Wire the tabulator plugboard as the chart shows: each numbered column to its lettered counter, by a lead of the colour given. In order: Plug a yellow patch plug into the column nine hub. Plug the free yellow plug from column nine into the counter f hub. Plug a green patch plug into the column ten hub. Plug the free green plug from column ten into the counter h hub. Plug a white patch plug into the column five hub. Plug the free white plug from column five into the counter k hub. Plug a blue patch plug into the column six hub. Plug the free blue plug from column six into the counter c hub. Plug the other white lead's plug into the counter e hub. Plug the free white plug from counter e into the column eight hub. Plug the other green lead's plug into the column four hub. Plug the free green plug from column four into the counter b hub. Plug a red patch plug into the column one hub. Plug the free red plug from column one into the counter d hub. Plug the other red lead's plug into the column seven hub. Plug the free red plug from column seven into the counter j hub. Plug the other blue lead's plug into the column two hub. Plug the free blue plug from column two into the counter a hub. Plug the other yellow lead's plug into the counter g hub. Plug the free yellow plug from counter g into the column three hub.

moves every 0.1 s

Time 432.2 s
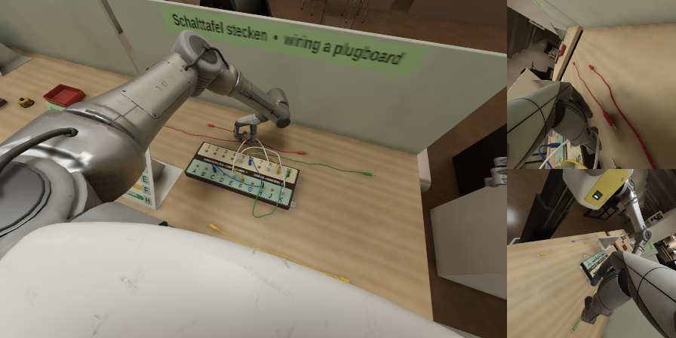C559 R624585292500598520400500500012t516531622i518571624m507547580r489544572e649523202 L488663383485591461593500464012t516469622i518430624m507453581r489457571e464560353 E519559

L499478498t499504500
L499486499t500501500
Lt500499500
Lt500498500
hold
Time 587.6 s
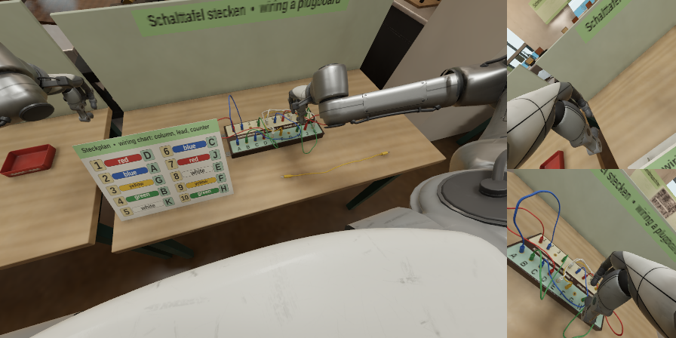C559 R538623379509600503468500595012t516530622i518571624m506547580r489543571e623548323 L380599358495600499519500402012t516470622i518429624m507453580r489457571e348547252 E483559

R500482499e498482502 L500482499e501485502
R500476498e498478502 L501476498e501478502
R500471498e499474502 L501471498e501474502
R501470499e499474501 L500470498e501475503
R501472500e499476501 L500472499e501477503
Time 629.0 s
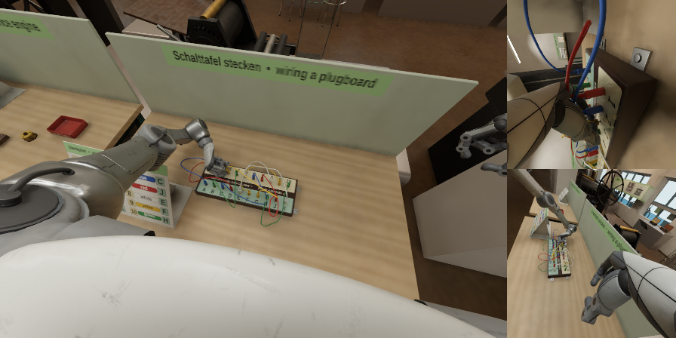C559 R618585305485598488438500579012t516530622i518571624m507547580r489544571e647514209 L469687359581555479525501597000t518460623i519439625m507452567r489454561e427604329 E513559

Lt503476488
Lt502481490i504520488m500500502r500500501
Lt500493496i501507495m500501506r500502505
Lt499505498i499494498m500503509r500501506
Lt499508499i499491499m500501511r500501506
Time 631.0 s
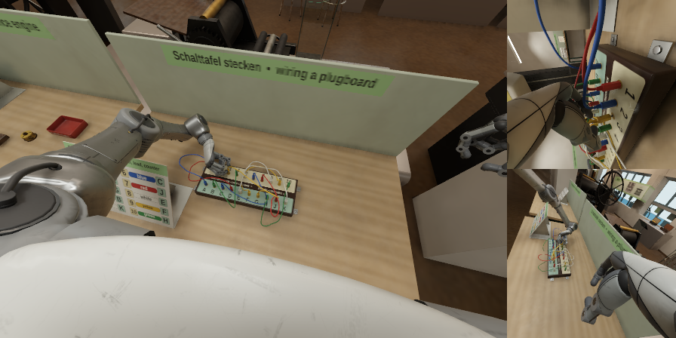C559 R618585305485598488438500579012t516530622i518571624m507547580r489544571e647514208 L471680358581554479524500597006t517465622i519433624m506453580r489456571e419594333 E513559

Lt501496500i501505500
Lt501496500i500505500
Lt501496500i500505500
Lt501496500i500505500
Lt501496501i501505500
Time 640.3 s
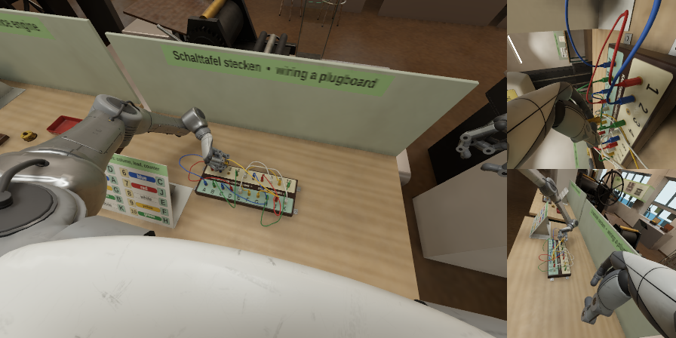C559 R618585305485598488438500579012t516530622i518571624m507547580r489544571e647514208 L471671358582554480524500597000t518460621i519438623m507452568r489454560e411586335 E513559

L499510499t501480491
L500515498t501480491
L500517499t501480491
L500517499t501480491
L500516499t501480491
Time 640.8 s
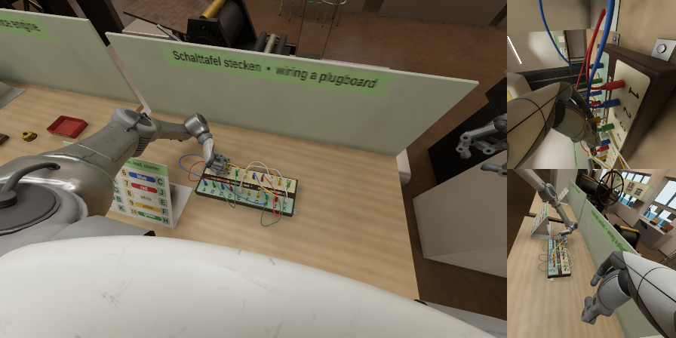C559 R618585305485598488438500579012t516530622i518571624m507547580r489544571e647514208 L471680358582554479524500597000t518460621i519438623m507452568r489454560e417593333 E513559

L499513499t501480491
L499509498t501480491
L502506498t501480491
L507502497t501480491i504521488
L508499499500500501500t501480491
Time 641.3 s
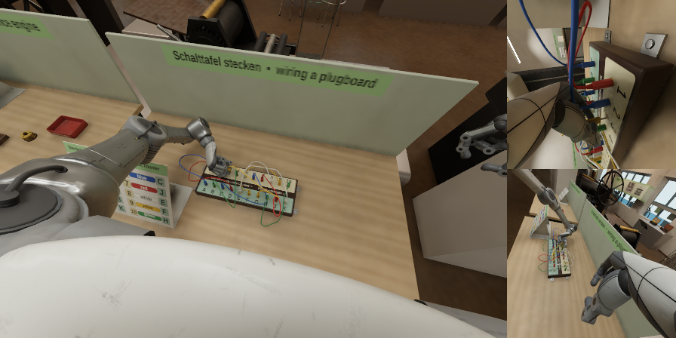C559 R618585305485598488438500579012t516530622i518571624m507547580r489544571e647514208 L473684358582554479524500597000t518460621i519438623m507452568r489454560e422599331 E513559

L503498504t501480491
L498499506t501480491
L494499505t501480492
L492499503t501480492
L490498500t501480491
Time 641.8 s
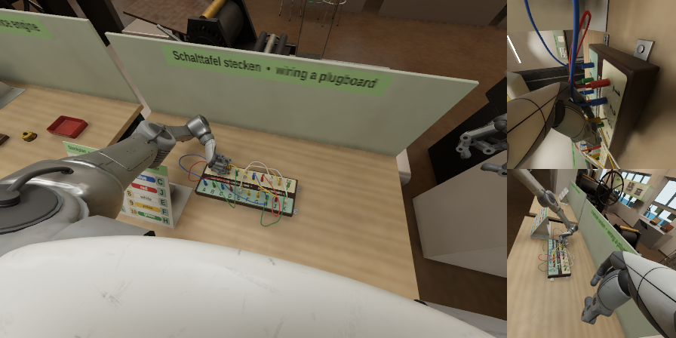C559 R618585305485598488438500579012t516530622i518571624m507547580r489544571e647514208 L471684361581555479524500597000t518460621i520438624m507452568r489454560e427602330 E513559

L490499496t501480491
L491499492t502480491
L494498489t502480492
L497498489t502480492
L501498490t502480491
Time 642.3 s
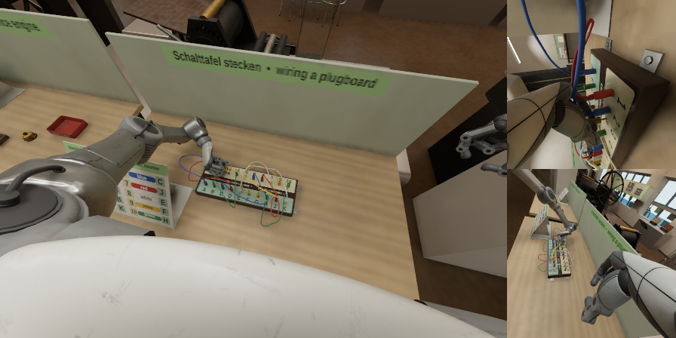C559 R618585305485598488438500579012t516530622i518571624m507547580r489544571e647514208 L469684357581555480524500597000t518460621i520438624m507452568r489454560e420598331 E513559

L505498491t502479491
L507498494t502479491
L508499497t502479491
L508499501t502480491
L507499505t502480491
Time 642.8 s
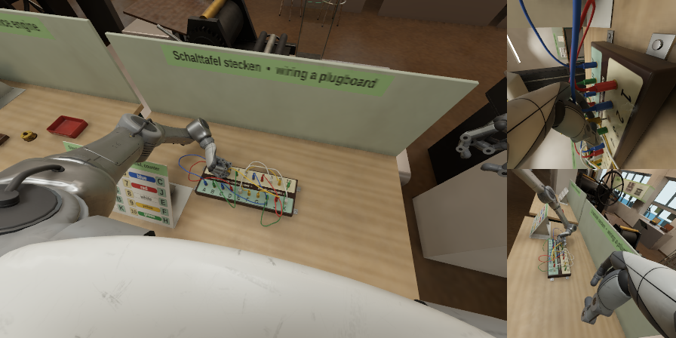C559 R618585305485598488438500579012t516530622i518571624m507547580r489544571e647514208 L473684356581555479524500597000t518460621i520438624m507452568r489454560e419597331 E513559

L502499505t502479491
L494498503t502479491
L491498501t502480491
Lt502480491
Lt502479491
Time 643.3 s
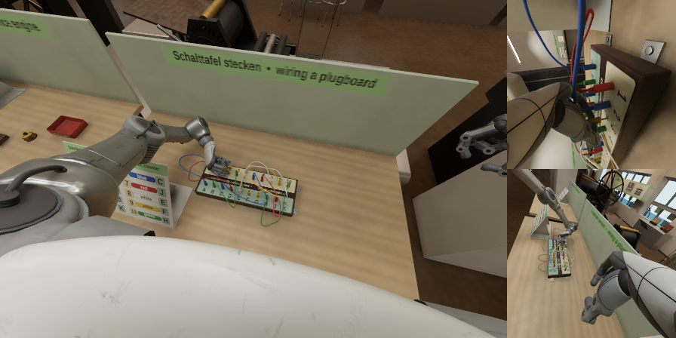C559 R618585305485598488438500579012t516530622i518571624m507547580r489544571e647514208 L471684358581555480524500597000t518460621i520438624m507452568r489454560e422598331 E513559

Lt502479491
Lt502480491
Lt502480491
Lt502479491
L499498497t502479491
L499498496t502480491
L499499497t502480491
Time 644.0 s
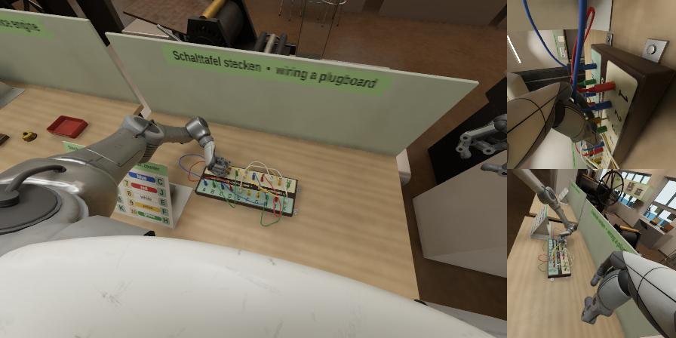C559 R618585305485598488438500579012t516530622i518571624m507547580r489544571e647514208 L471684357581555479524500597000t518460621i520438624m507452568r489454560e421598331 E513559

L499500498t502480491
L499502498t502479491
L499503499t502479491
L499503499t502480491
L499502499t502480491
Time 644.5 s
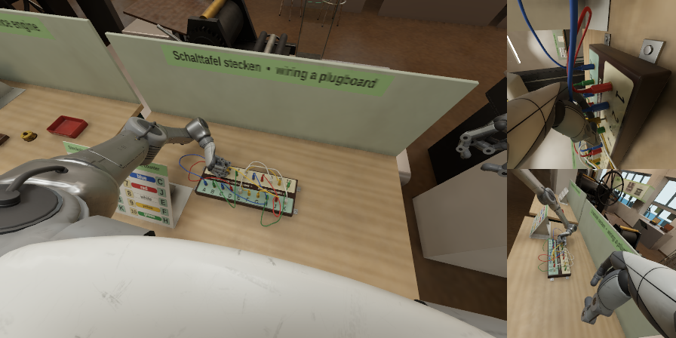C559 R618585305485598488438500579012t516530622i518571624m507547580r489544571e647514208 L471685358581555479524500597000t518460621i520438624m507452568r489454560e422600330 E513559

Lt502480491
Lt502480491
Lt502480491
Lt502480491
L498501499t502480491
L498501500t502480492
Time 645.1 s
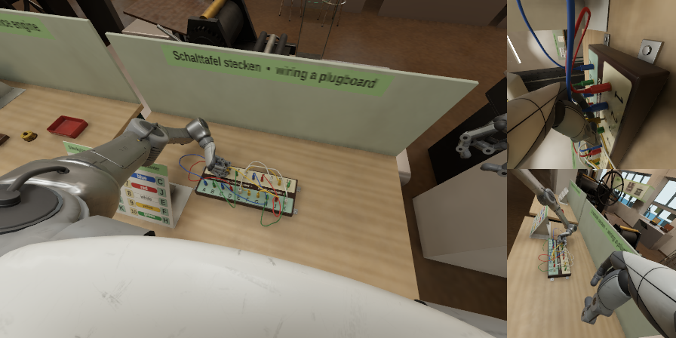C559 R618585305485598488438500579012t516530622i518571624m507547580r489544571e647514209 L471685358581555479524500597000t518460621i520438624m507452568r489454560e423600330 E513559

L498503500t502480492
L499505500t502480491i503521487
L498506499t502480491
L497508498500500500500t502480491e519515491
L499508498t502480492e519516490
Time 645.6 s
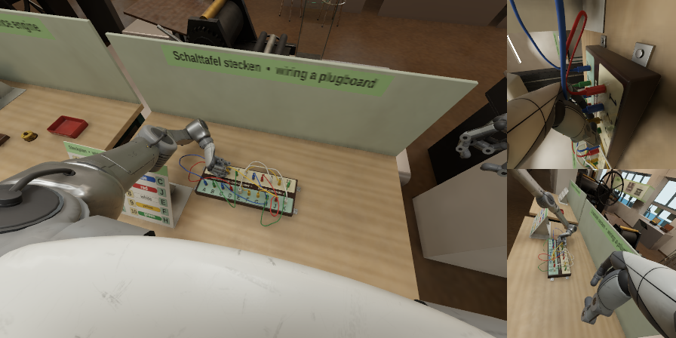C559 R618585305485598488438500579012t516530622i518571624m507547580r489544571e647514209 L470687359581554479524501597000t518460621i519438623m507452568r489454560e429605328 E513559

L502507498501501499500t502479492i504521488e512508495
L501508497501500499500t502480492e503499502
L499506499t502480492e500495504
L498505497t502480492
L498502496500499500500t502481491e494497503
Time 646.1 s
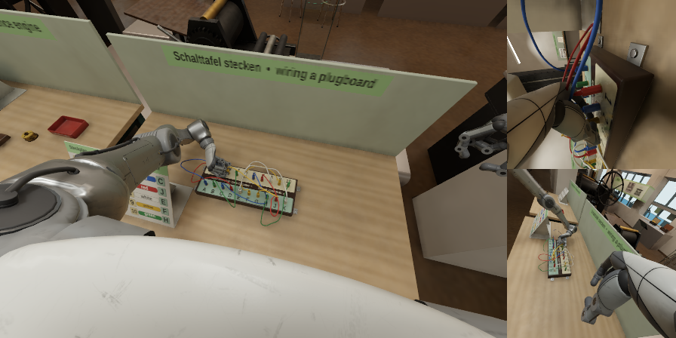C559 R618585305485598488438500579012t516530622i518571624m507547580r489544571e647514210 L470689360581555479525500597000t518459621i519437624m507451568r489454560e431605330 E513559

L499499497500500499500t502480491e491491505
L500498498t502480491e494494504
Lt502480491e499500500
Lt502480491
Lt502480491
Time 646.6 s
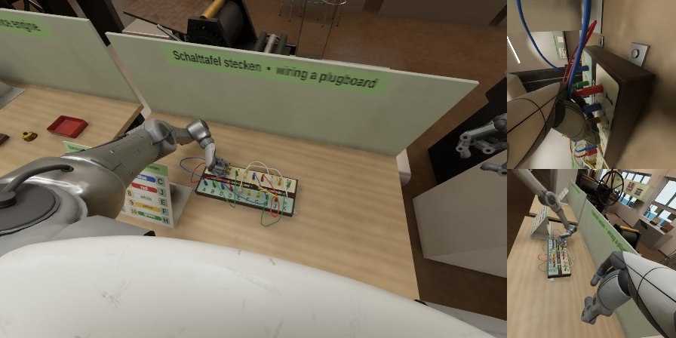C559 R618585305485598488438500579012t516530622i518571624m507547580r489544571e647514209 L471688359581555479525500597000t518459621i519437624m507451568r489454560e429601331 E513559

Lt502480491
Lt502480491
Lt502480491
Lt502480491
L499499498500500500500t502480491
Lt502480491
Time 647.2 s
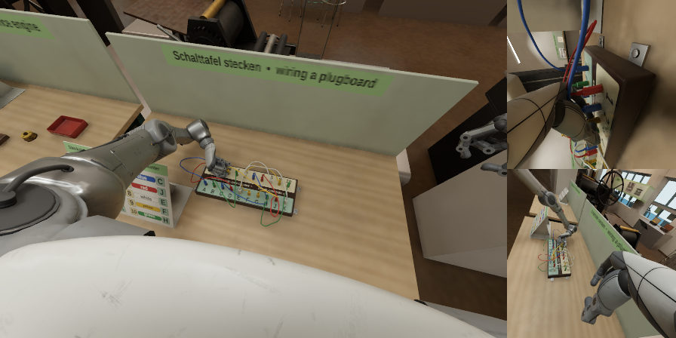C559 R618585305485598488438500579012t516530622i518571624m507547580r489544571e647514209 L471688359580556479525500597000t518459621i519437624m507451568r489454560e428601331 E513559

Lt502480491
Lt502480491i505522487
Lt502480491
Lt501483493i504520489m500500501r500500501
Lt500493497i502509495m500501505r500502505
Lt499506500i500497499m500502508r500503507
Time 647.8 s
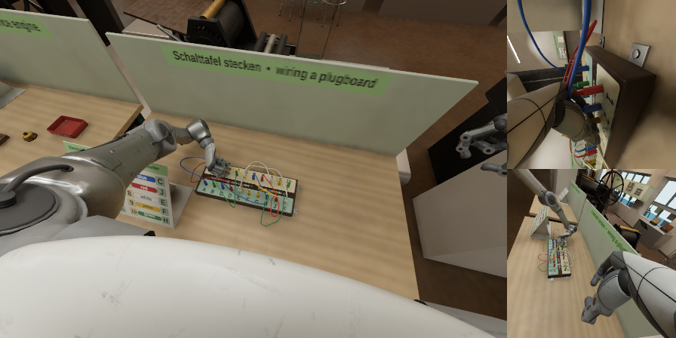C559 R618585305485598488438500579012t516530622i518571624m507547580r489544571e647514209 L470688359580556479525500597000t518460622i519436624m507452571r489455563e428601331 E513559

Lt498510501i499492500m500500507r500501506
Lt498511501i499492500m500499506r500501506
Lt499506500m500499504r500500505
Li500499500
Lt500499500i500501500r500500501
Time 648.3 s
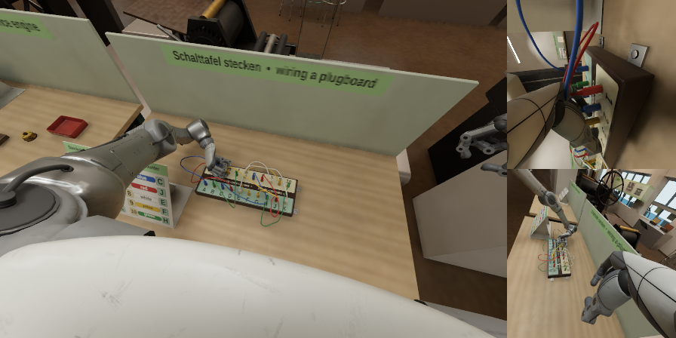C559 R618585305485598488438500579012t516530622i518571624m507547580r489544571e647514208 L470688359581556479525500597014t516470622i518428624m507452579r489456571e428601331 E513559

L498495497500500499500m500501501
L497489497
L494479497e477476510
L490468497500500499500e467467511
L487456494e460455511
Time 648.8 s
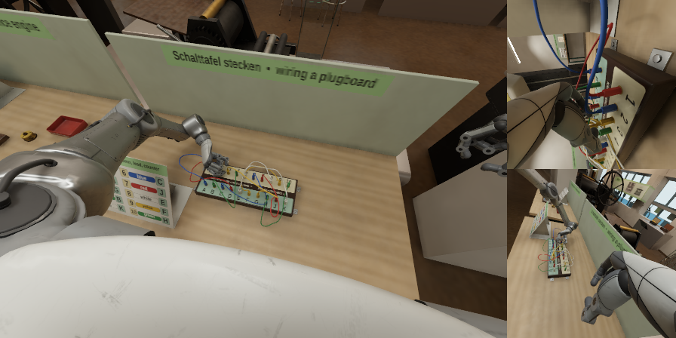C559 R618585305484598488438500579012t516530622i518571624m507547580r489544571e647514208 L468678358581555480524500597012t516469622i518429624m507453580r489457571e418589335 E513559

L486445490e458445510
L485440486e460443505
L486439483
L487439481
L487439479499499500500
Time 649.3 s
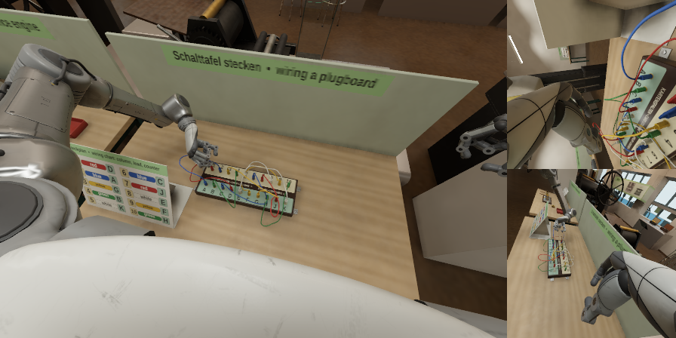C559 R618585305484598488438500579012t516530622i518571624m507547580r489544571e647514208 L461647350581555481524499597012t516469622i518429624m507453580r489457571e395559336 E513559

L485441477499497502500e466451483
Re501501504 L483441475500494504500e465449476
L479443474500489506500e461450465
L474445473500485509500e458453454
L467454474499480512500e458460445
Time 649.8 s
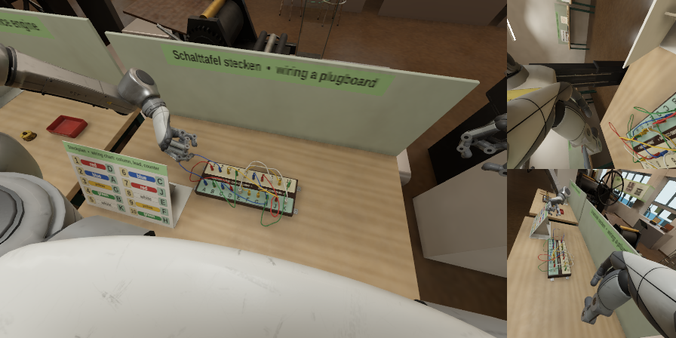C559 R618585305484598488438500579012t516530622i518571624m507547580r489544571e647514208 L451617338575566498504499600012t516469622i518429624m507453580r489457571e373531319 E513559

L459466477498476514500
L457478483496474516500
L459485490495473517500
R500500500 L466485498494474516500
L474481506492474515500
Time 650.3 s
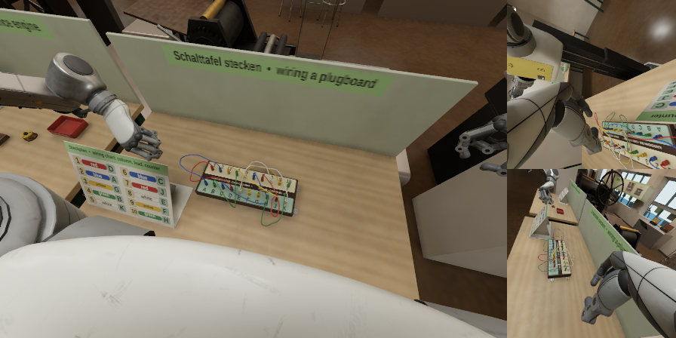C559 R618585305485598488438500579012t516530622i518571624m507547580r489544571e648514209 L430608334547585523456500590012t516469622i518429624m507453580r489457571e358519289 E513559

L483474514491475514500
L490468521491476513500
L496464525490476512500
L499464527490477510500
L501468525491481508500
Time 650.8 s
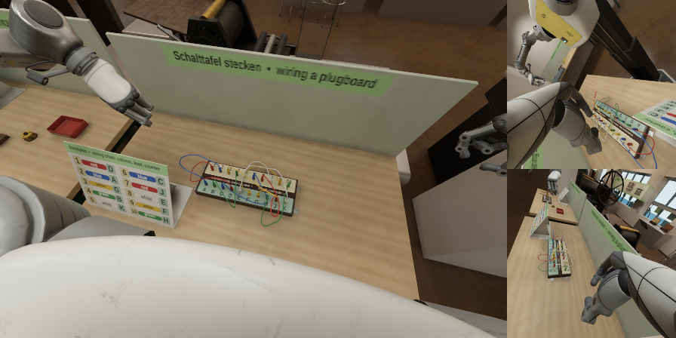C559 R618585305485598488438500579012t516530622i518571624m507547580r489544571e648514209 L424591346516596521422500563012t516469622i518429624m507453580r489457571e357516285 E513559

L501474520493486505500
L500482513495491503500
L500492504
L500497499
L499499498501500500500
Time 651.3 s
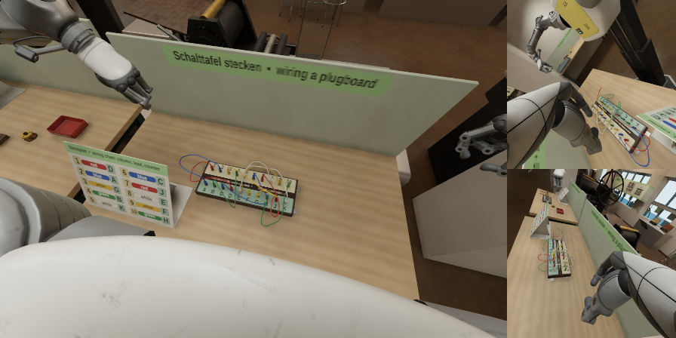C559 R618585305485598488438500579012t516530622i518571624m507547580r489544571e648514209 L424585351511598516416500554012t516469622i518429624m507453580r489457571e359515288 E513559

hold
hold
hold
hold
hold
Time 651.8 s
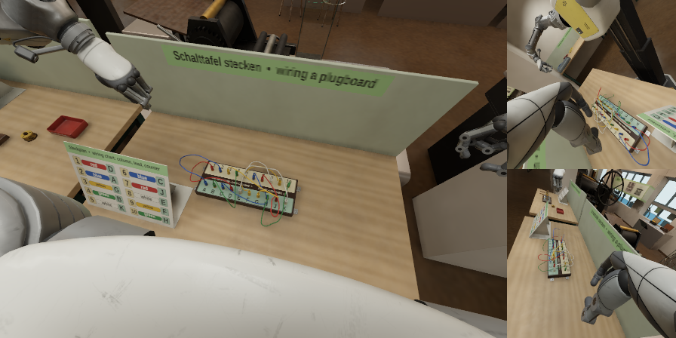C559 R618585305485598488438500579012t516530622i518571624m507547580r489544571e648514209 L424585351510598517416500554012t516469622i518429624m507453580r489457571e358515288 E513559

hold
hold
hold
hold
hold
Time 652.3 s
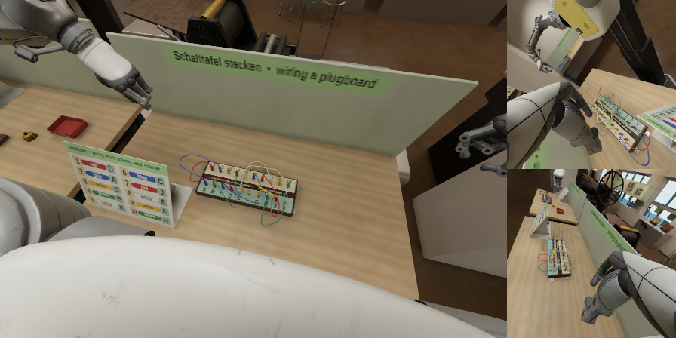C559 R618585305485598488438500579012t516530622i518571624m507547580r489544571e648514209 L424585351510598517416500554012t516469622i518429624m507453580r489457571e358515288 E513559

done
